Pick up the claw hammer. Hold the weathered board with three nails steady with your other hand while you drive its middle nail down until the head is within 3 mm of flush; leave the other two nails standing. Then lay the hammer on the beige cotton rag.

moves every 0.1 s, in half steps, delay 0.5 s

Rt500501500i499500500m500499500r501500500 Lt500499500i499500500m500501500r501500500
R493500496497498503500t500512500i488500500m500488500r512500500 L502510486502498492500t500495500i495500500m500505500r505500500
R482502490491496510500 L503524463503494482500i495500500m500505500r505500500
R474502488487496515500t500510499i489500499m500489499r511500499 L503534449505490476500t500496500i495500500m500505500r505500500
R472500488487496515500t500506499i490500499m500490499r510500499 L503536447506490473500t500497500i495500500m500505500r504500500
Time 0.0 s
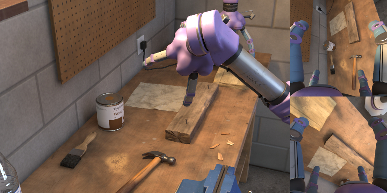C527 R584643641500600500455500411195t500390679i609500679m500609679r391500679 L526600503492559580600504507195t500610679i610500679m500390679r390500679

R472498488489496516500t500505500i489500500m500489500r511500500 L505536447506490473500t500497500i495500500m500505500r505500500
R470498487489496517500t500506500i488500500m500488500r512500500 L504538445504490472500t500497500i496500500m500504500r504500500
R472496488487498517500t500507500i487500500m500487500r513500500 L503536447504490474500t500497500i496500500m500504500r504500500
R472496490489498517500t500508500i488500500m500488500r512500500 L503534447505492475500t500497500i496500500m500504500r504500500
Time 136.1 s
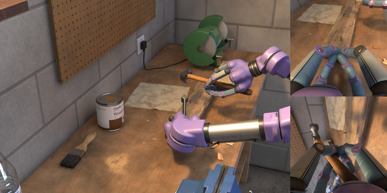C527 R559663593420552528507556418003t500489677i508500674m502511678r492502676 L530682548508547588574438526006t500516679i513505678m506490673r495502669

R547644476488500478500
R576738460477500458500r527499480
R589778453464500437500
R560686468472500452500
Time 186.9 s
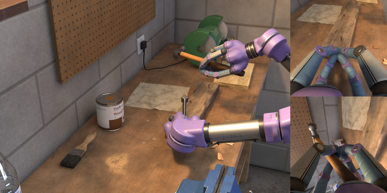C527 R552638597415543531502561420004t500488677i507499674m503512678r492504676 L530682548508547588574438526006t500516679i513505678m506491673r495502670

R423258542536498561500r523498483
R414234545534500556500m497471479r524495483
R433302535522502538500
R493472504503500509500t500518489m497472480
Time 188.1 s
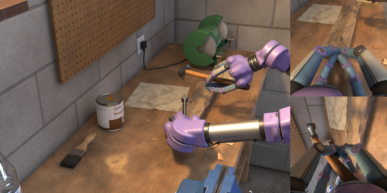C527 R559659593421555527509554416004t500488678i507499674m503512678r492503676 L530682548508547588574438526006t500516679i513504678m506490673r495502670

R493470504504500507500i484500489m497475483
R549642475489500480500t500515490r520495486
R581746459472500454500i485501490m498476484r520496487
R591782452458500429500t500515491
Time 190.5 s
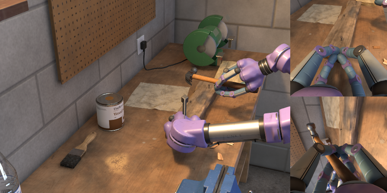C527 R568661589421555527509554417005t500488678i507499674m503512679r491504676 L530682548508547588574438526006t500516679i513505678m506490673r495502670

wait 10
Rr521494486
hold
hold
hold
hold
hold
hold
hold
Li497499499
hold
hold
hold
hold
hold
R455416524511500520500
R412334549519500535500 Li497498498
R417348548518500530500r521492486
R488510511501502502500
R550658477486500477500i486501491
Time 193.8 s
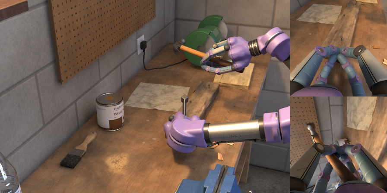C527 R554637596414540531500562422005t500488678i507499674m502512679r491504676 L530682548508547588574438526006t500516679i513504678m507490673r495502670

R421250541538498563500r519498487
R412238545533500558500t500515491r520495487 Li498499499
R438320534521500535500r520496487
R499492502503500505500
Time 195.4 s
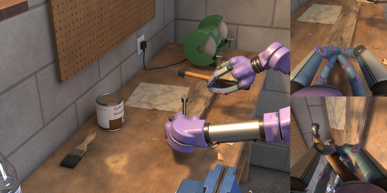C527 R561660593420554528508555417005t500487678i507499674m503512679r491504676 L530682548508547588574438526006t500516679i513505678m507490673r495502670

R542622479481500465500
R463378520520500537500i488501492
R420250543537500565500t500513492i488501493m497479487r516497490
R414238545533500558500t500513492i489500493m497479487
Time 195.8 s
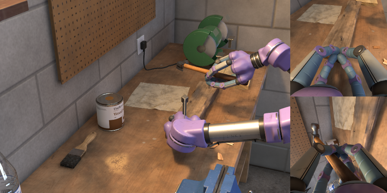C527 R562660593421554528508555417005t500487678i507499674m503512679r491504676 L530682548508547588574438526006t500516679i513505678m506490673r495502670

R438320534521500535500i490501494m497481488r516495490
R498492501503500505500t500512493r516495491
R554654474488500478500m498481489r515496491
R585750459471502450500i491501495m498482489
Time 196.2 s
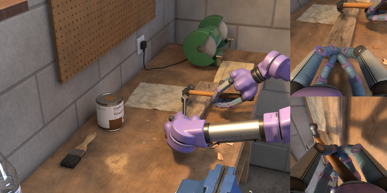C527 R564667591423559526511552415005t500487679i507499674m503512679r490505677 L530682548508547588574438526006t500516679i513505678m506490673r495502670

R591780452459502427500
R540622478481500465500r515497491
R462378522521498535500t500511493
R419248543537498565500r514496492
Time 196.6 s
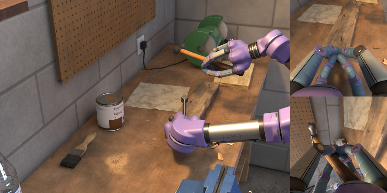C527 R557647595416546530504559420005t500487679i507499674m503512679r490504677 L530682548508547588574438526006t500516679i513505678m506490673r495502670

R412236543533500558500i492501495m497482489
R438318532521502535500t500512493i491501495m497482489
R498492501503500505500i491501494m497481488r516494490
R553654476487500480500t500513493i490501494
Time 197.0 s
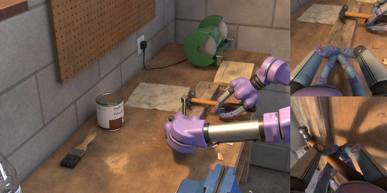C527 R569682589432570522517544412006t500487679i507500674m503513679r490505677 L530682548508547588574438526006t500516679i513505678m506490673r495502670

R585748460471500450500
R591776452457500427500
R540620478481500465500t500512493i491501495m497482489
R462378522520500537500r515495491
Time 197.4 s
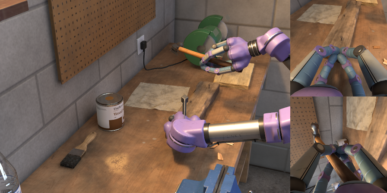C527 R554637596414541532500562422006t500487679i507499674m503512679r490505678 L530682548508547588574438526006t500516679i513505678m507491673r495502670

R419250543537500565500i492501495r514497492
R412236545533500558500t500511494m497483490r515493492
R438318532521502535500i493501496r514494492
R498490501503500505500
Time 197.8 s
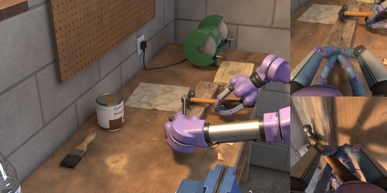C527 R571688588437575519520539410005t500488679i507499674m503512679r491503677 L530682548508547588574438526006t500516679i513505678m506491673r495502670

R554652474488500478500t500511494m498484491
R583748460471500450500t500510494i494501497r513496493
R591780452459500427500r513495493
R564642467476500460500m497485491r512495493
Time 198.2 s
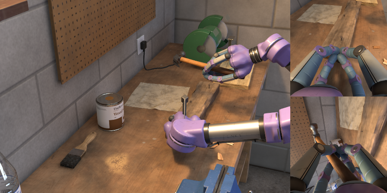C527 R555641596415542531502561421006t500487679i506499674m502513679r489506678 L530682548508547588574438526006t500516679i513505678m507491673r495502670

R518426489512500522500t500509495i495501497
R491308503534500556500m498486492r511498494 Lr489498507
R488356507525500543500r512494494
R496442507m498485491r513494493
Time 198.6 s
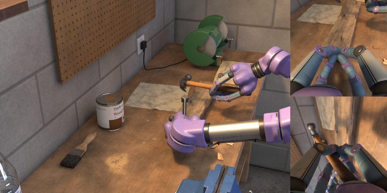C527 R567676590429566523515547413006t500487679i507499675m502513679r489505678 L530682548508547588574438526006t500516679i513505678m506490673r495502670

R497494503505500506500r513495493
R498498501
hold
hold
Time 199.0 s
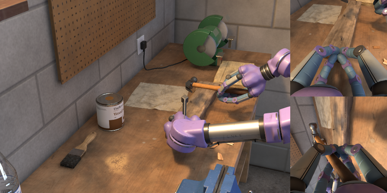C527 R571663587421555527509554416007t500487679i507499674m502513679r489505678 L530682548508546588574438526006t500516679i513505678m506490673r495502670

hold
hold
hold
hold
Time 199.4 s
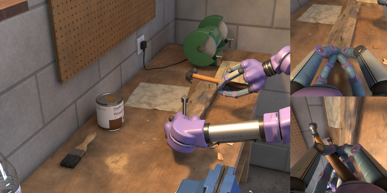C527 R570660588420552529507556418007t500487679i507499674m502513679r489505678 L530682548508546588574438526006t500516679i513505678m507490673r495502670

hold
Rm498486492
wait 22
Rt500509495r513496493
hold
hold
hold
hold
hold
hold
hold
hold
hold
Lr489499506
hold
hold
hold
hold
hold
hold
hold
hold
hold
hold
hold
hold
hold
hold
hold
hold
hold
hold
hold
R508512515499500498500
R517526528495502490500 Li498499499
R521532535493502488500
R520530531493500488500r514496492
R519530533495500488500 Lr489499507
R519530533495502488500
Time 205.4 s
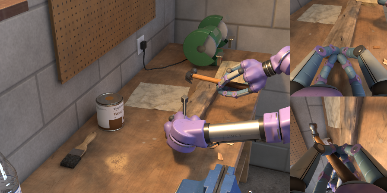C527 R570661588420552529507556418007t500487679i507499674m502513679r489506678 L530682548508547588574438526006t500516679i513505678m506491673r495502670

R520530531495502488500
R520528531495500488500
R515528521493500488500
R506528508494500486500r512494494
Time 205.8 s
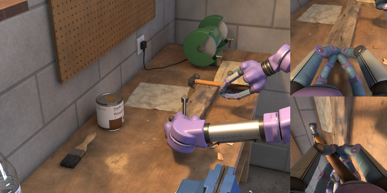C527 R574666593425560527511552415007t500487679i507499674m502513679r489506678 L530682548508546588574438526006t500516679i513505678m506491673r495502670

R502528499496498486500
R501526496497498489500
R502528499495500488500r512495493
R501530498494500486500
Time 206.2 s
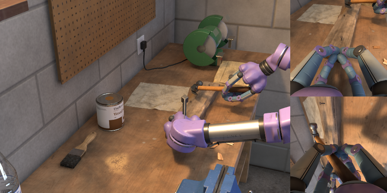C527 R579675601433570524516545412007t500487679i507499674m502513679r489506678 L530682548508547588574438526006t500516679i513505678m506491673r495502670

R501530498494500484500
R501530498494498484500t500510495r511497494
R501522498495500488500m498485491
R500510500m498485492
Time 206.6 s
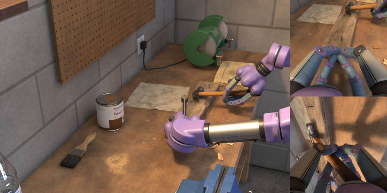C527 R580681601440578520521539410007t500487679i507499674m502513679r489505678 L530682548508547588574438526006t500516679i513505678m506490673r495502670

Rm498486492
hold
Rt500508495i496501498m498487493r510498495
R498500499499500498500r509498495
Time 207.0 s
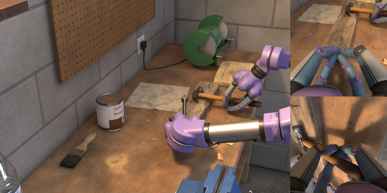C527 R581687600448584517525533409006t500487679i507499674m502513679r490504678 L530682548508547588574438526006t500516679i513505678m506490673r495502670

Ri497501498m498488493
Rm498487493r510498495
Rt500509495i495501497m498486492r511498494
Rt500510495i494501497m498484491r513498493
Ri493501497
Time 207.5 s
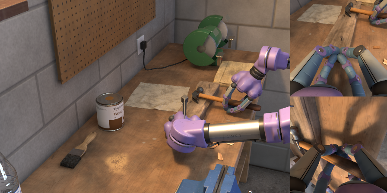C527 R581689600452586516526531408006t500487679i507499675m502513679r490504678 L530682548508546588574438526006t500516679i513505678m506490673r495502670

Rr513499493
Ri494501497m497485491r511499493
Rt500509495i496501497m497487492r510499494
Ri497501498m498487493r510499495
Rt500508496i497501499m498488494r509499496
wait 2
Rt500507496i498501499m498488493r509499495
Rt500506497i499501500m498490495r507498496
Rt500504497i501501500m498492495r505498497
Rt500504498i502501501m498492496
Rm498493496r504498498
Rt500507497i499501500m498490495r507499497
Rt500508496i497501499m498488494r509499496
Rt500507496i498501499m498489494
Rt500506497m498490495r507499496
Rt500505497i500501500m498491495r506498496
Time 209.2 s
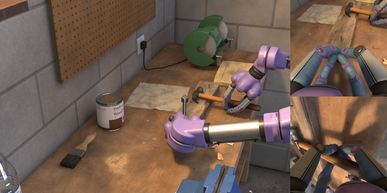C527 R581689600452587515526530408007t500486680i508499675m502513680r489504679 L530682548508546588574438526006t500516679i513505678m506490673r495502670

Rt500504498i501501501m498492496r505498497
R500502500t500502499m499496498r503499499
Rt500501500i499500500m500499500r500500501
Rt500498500i502500500m500502500r498500500
Rt500496499i504500499m500504499r497500499
Rt500491499i512500501m499510499r489498499
Rt500490499i512501503m498509499r487496500
Rt500492499i510501504r488495500
Rt500498499i506501502m499502499r495497500
Rt500502500i504500501r500499501
